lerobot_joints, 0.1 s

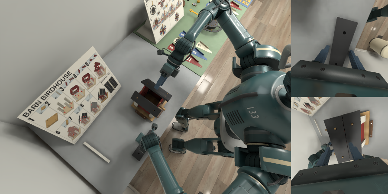R joints 107 47 -103 116 -82 45 93, 452 -53 200, 25 58 -78, -33 -70 -63, 58. L joints 98 46 -120 104 -90 65 -58, 444 227 16, 0 0 -100, -91 41 0, 63. Torso joints 404. Base. Camera 512 286 819, -1 -38 -92, -97 -22 10
{"right_j1.pos": 106.6, "right_j2.pos": 46.9, "right_j3.pos": -103.4, "right_j4.pos": 116.4, "right_j5.pos": -81.6, "right_j6.pos": 45.0, "right_j7.pos": 92.9, "right_grip.pos": 53, "left_j1.pos": 98.0, "left_j2.pos": 46.4, "left_j3.pos": -120.2, "left_j4.pos": 103.7, "left_j5.pos": -90.1, "left_j6.pos": 65.0, "left_j7.pos": -58.2, "left_grip.pos": 57, "t1.pos": 404.2, "forward.pos": 0.0, "left.pos": 0.0, "turn_left.pos": 0.0}

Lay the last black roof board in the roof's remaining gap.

{"right_j1.pos": 106.6, "right_j2.pos": 46.9, "right_j3.pos": -103.4, "right_j4.pos": 116.4, "right_j5.pos": -81.7, "right_j6.pos": 45.0, "right_j7.pos": 92.9, "right_grip.pos": 53, "left_j1.pos": 98.1, "left_j2.pos": 46.1, "left_j3.pos": -120.2, "left_j4.pos": 103.5, "left_j5.pos": -90.1, "left_j6.pos": 65.4, "left_j7.pos": -58.0, "left_grip.pos": 21, "t1.pos": 404.2, "forward.pos": 0.0, "left.pos": 0.0, "turn_left.pos": 0.0}
